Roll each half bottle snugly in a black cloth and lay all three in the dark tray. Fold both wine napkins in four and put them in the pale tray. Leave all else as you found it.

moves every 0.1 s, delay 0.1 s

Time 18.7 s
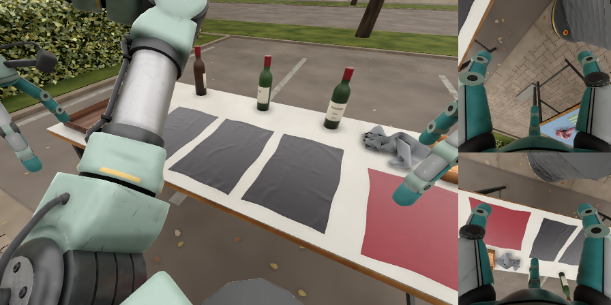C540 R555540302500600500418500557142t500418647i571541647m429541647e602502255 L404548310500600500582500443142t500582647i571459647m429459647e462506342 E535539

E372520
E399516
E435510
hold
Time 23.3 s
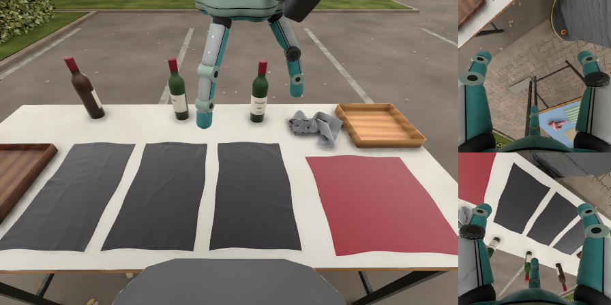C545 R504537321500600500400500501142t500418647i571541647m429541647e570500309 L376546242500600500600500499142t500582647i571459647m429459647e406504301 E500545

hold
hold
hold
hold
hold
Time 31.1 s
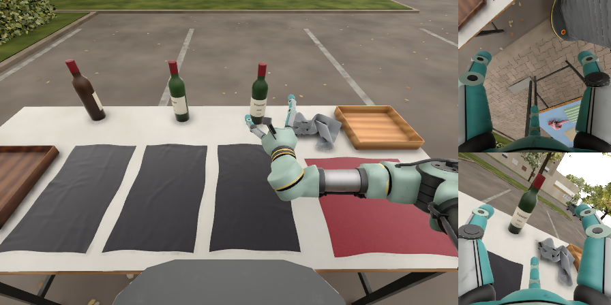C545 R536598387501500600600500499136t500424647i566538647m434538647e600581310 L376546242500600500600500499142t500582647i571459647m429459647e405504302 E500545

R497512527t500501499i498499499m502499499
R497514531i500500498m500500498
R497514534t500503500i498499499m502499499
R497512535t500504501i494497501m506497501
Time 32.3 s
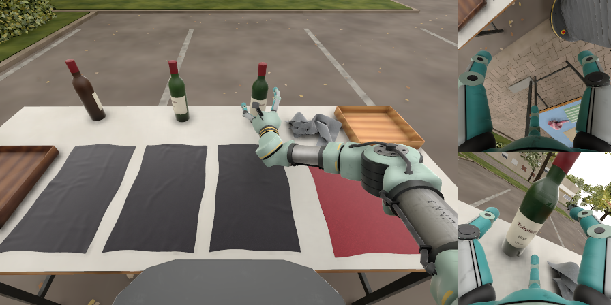C545 R534609425501500600600500499125t500429647i561535647m439535647e576579320 L376546241500600500600500499142t500582647i571459647m429459647e405504301 E500545

R501500521
R501499515
R501498507
R501498502
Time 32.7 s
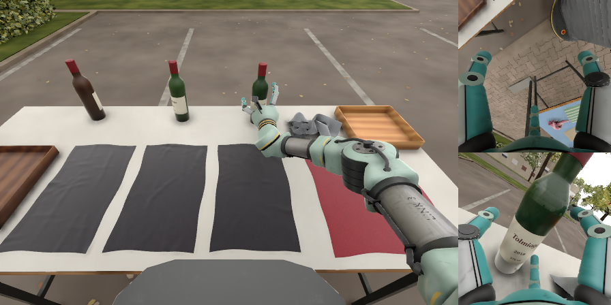C545 R534610433501500600600500499125t500429647i561535647m439535647e569579321 L376546241500600500600500499142t500582647i571459647m429459647e405504301 E500545

hold
hold
Rt500506500i497498500m503498500
Rt500513500i490494500m510494500
hold
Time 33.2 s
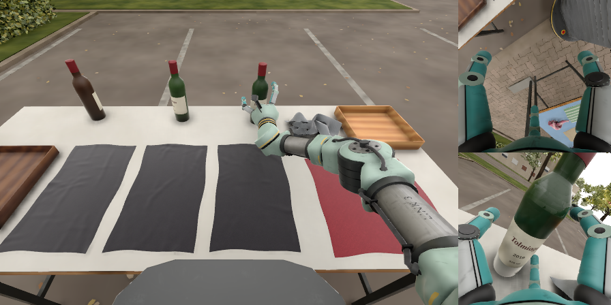C545 R534610433501500600600500499116t500435647i558534647m442534647e569579321 L376546241500600500600500499142t500582647i571459647m429459647e405504301 E500545

Rt500508500i490495500m510495500
Ri490494500m510494500
Rt500503500i490494500m510494500
Rt500505500i490494500m510494500
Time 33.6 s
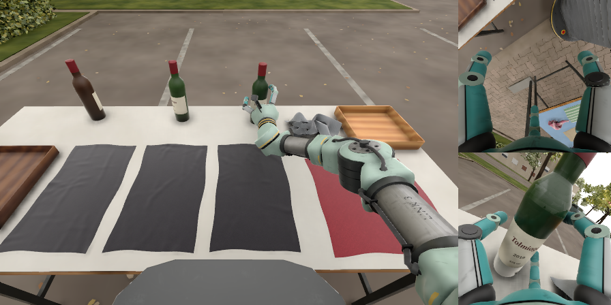C545 R534610433501500600600500499092t500443647i546526647m454526647e569579321 L376546241500600500600500499142t500582647i571459647m429459647e405504301 E500545

Rt500507500i490494500m510494500
Rt500508500i496498500m504498500
Rt500508500i496497500m504497500
Rt500500499i498498500m502498500
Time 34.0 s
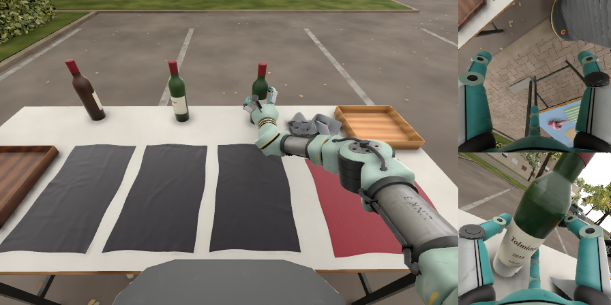C545 R534610433501500600600500499076t500451647i539523647m461523647e569579321 L376546241500600500600500499142t500582647i571459647m429459647e405504301 E500545

Rt500508499i486492497m514492497
Rt500518497i475485492m525485492
Rt500525495i469481487m531481487
Rt500524495i477484490m523483490
Ri486485494m514485494
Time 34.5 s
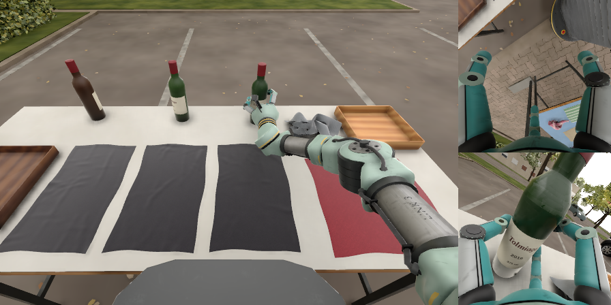C545 R534610433501500600600500499055t500452646i522519643m478520643e569579321 L376546241500600500600500499142t500582647i571459647m429459647e405504301 E500545

Rt500519497i498489499m503488499
Rt500514498i503491501m497490501
Rt500511499i506492501m494491501
Rt500509499i508493501m492493501
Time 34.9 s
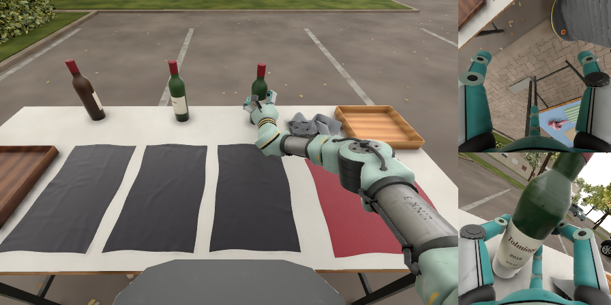C545 R534610433501500600600500499056t500452646i522520644m477520645e569579321 L376546241500600500600500499142t500582647i571459647m429459647e405504301 E500545

Rt500508499i509495501m492494501
Rt500507499i509496501m492496501
Rt500506500i507497501m493496501
Ri503497500m496497500
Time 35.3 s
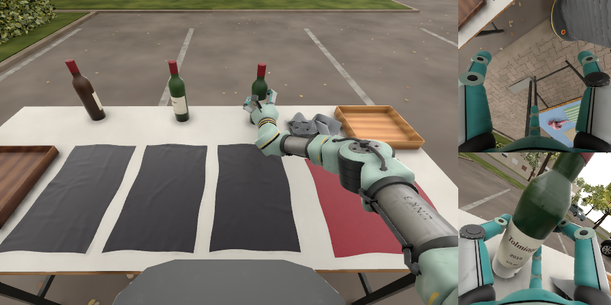C545 R534610433501500600600500499062t500451646i528520646m473521646e569579321 L376546241500600500600500499142t500582647i571459647m429459647e405504301 E500545

Rt500510499i497494499m502494499
Rt500518497i487488495m512488495
Rt500527493i478482489m522482489
Rt500529492i476481487m524481487
Rt500529493m522481488
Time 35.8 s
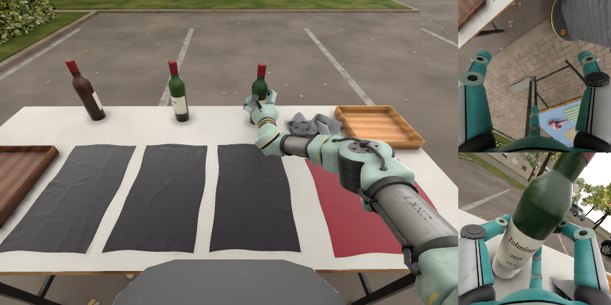C545 R534610433501500600600500499054t500453646i521520644m479520644e569579321 L376546241500600500600500499142t500582647i571459647m429459647e405504301 E500545

Ri484481491m516481491
Rm514481492
hold
Ri486480491m513480491
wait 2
R501493497i487479491m512479491
R501486496
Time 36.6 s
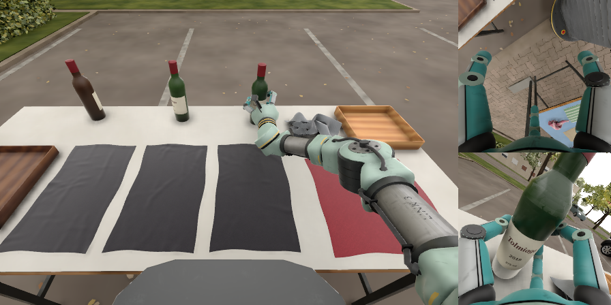C545 R534610433501500600600500499052t500453646i519520644m480520644e569579321 L376546241500600500600500499142t500582647i571459647m429459647e405504301 E500545

R501477495
R502469495i485483491m517483490
R501468491499502502500
R500470487496504504500
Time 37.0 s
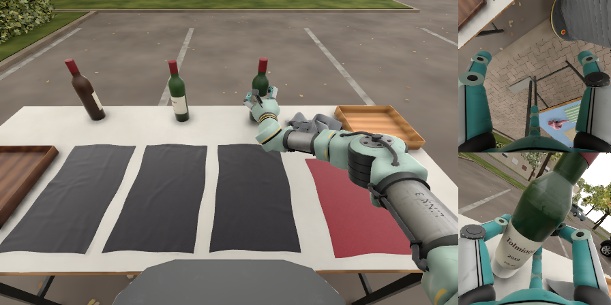C545 R533602431501501600600500499050t500452646i515520643m481518643e574574321 L376546241500600500600500499142t500582647i571459647m429459647e405504300 E500545

R499473483494507507500i490481492
R498476480492508509500e508485501
R497480475491509510500i491480493e506487501
R496481472491509510500
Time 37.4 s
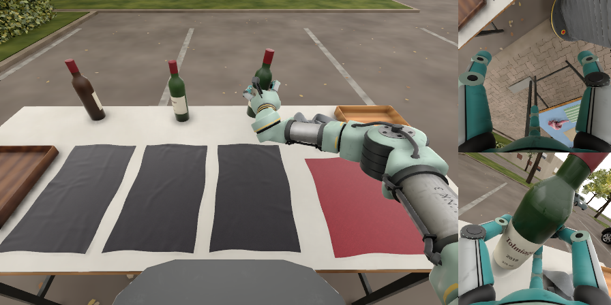C545 R533594425510511599599509489050t500452646i515520643m481518643e579569322 L376546241500600500600500499142t500582647i571459647m429459647e405504301 E500545

R496483470491510510500i492479492
R496485469491510510500
R495487469491510510500
R495490470491510510500
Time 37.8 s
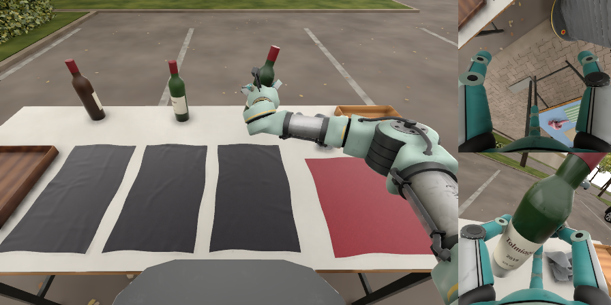C545 R531590414520524595595519476050t500452646i515520643m482518643e580568322 L376546241500600500600500499142t500582647i571459647m429459647e405504301 E500545

R495492472491510510500i492478492m514483491
R496495474491510510500
R496496475491510510500
R497497477491510510500i492477492
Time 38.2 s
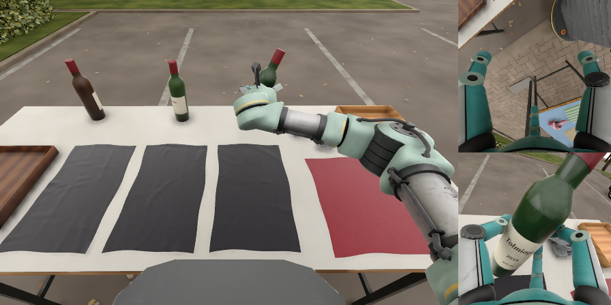C545 R530589405527537589589526462049t500452646i515520643m482518643e578570322 L376546241500600500600500499142t500582647i571459647m429459647e405504301 E500545

R497497478491510510500
R496498478491510510500
R496498479491510510500
R496498479491509510500i493476491m513483491
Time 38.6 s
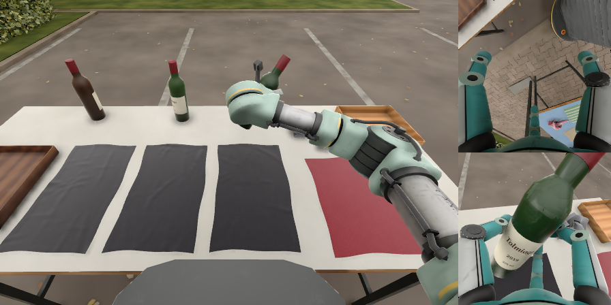C545 R528590397532551580580531448049t500452647i516520643m482518643e573572322 L376546241500600500600500499142t500582647i571459647m429459647e405504301 E500545

R497498480491510510500
R497498480491510509500
R497498481491510509500
R497499481491509509500m511482492e493491503
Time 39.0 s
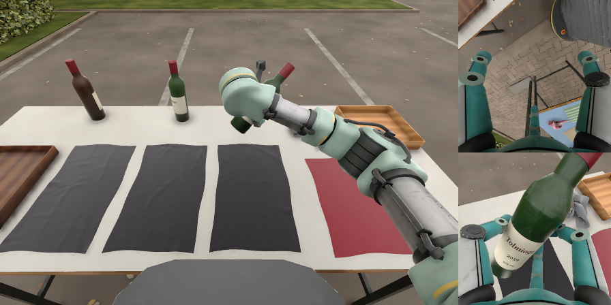C545 R527591390534563569569533436049t500452647i516519643m483518643e569573323 L376546241500600500600500499142t500582647i571459647m429459647e405504301 E500545

R497499480491509510500e499481504
R497499480491510510500e502472505
R498500480491510510500e505470504
R498500479491510510500e503469504
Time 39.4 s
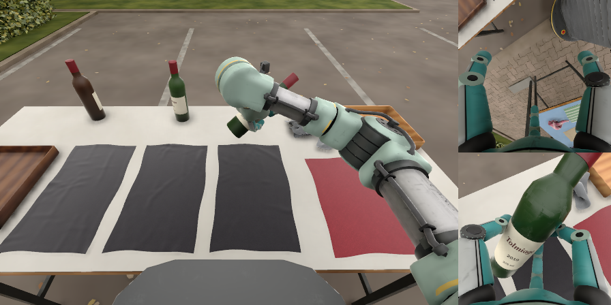C545 R526592383533575557557533424049t500452647i517519643m483518643e569565324 L376546241500600500600500499142t500582647i571459647m429459647e405504301 E500545

R498500479491510510500e506469502
R497501479490510510500e504476501
R498501479490510510500e504484500
R497502478490509510500t500530492i493475491m510482492e503489500
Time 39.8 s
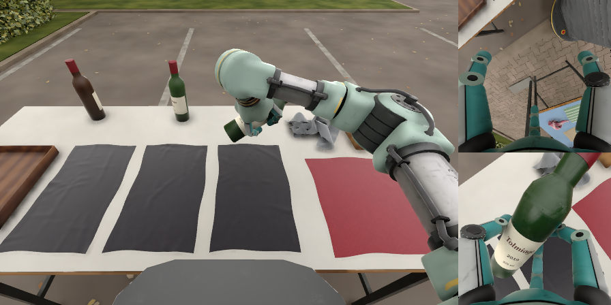C545 R524594376530585544543529414049t500452647i517519643m483518643e571555325 L376546241500600500600500499142t500582647i571459647m429459647e405504301 E500545

R498501477491509510500
R497502476491509510500
R498502475491510510500m509483493
R498503473491510510500
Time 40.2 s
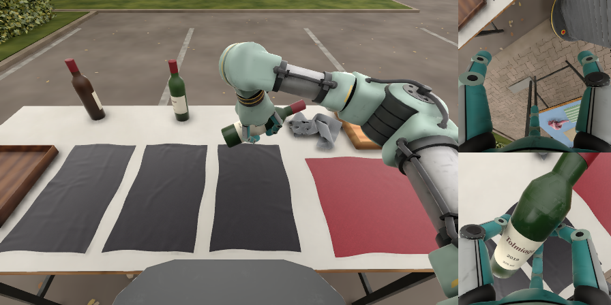C545 R523596367524592530529523407049t500451646i517518643m483518643e574551324 L376546241500600500600500499142t500582647i571459647m429459647e405503301 E500545

R498505470491509510500
R498509466491509509500m508482493
R498512463491509509500
R497515461491510510500
